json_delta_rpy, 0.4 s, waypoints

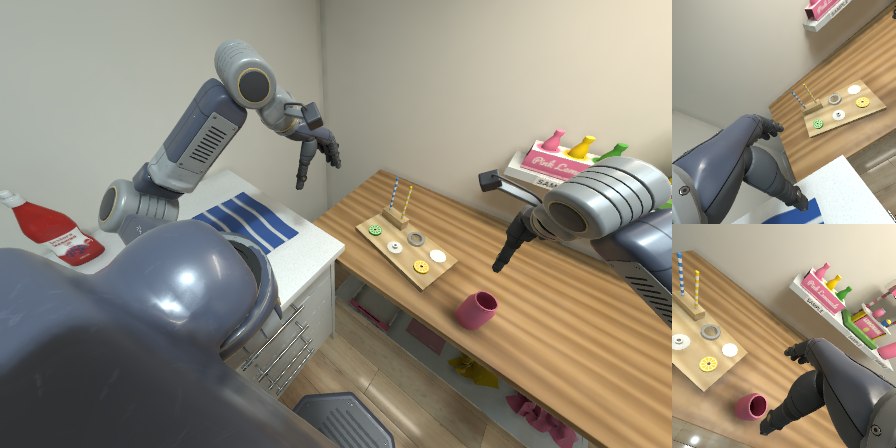R 533 -15 280, 0 0 -100, 100 0 0, 96, tips 15 -12 123, 21 106 124, 4 106 125, -13 107 122, -28 104 102. L 393 377 353, 0 0 -100, -100 0 0, 96, tips 15 12 123, 21 -106 124, 4 -106 125, -13 -107 122, -28 -104 102. Base. Head 42 46. Camera 93 56 642, 51 46 -72, 67 -74 0

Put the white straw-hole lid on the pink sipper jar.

{"right": {"position": {"x": 0.2, "y": 0.6, "z": -0.2}}, "left": {"position": {"x": 0.2, "y": 0.6, "z": -0.3}, "rotation": {"roll": 0.0, "pitch": -0.1, "yaw": 0.0}}, "base": {"forward": -5.8, "left": -37.4, "turn_left": 11.8}}
